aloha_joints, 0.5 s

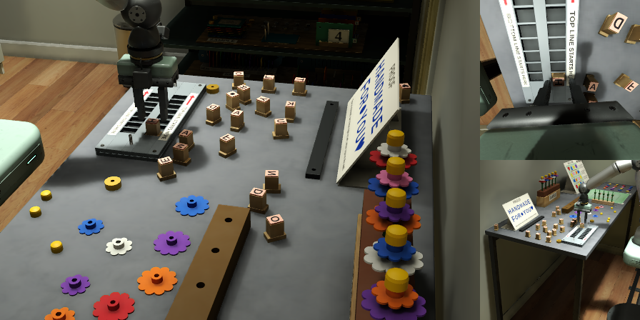R joints -29 14 -16 114 5 53 97, 458 112 65, 0 0 -100, 100 6 0, 37. Torso joints 538. Base. Camera 925 -948 668, -22 82 -53, 97 24 -3
[-0.505, 0.239, -0.278, 1.991, 0.084, 0.925, 1.696, 0.34, 0.538, 0.000, 0.000, 0.000]

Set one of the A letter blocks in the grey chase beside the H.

[-0.320, 0.335, -0.137, 1.826, 0.055, 0.987, 0.755, 0.34, 0.538, 0.000, 0.000, 0.000]
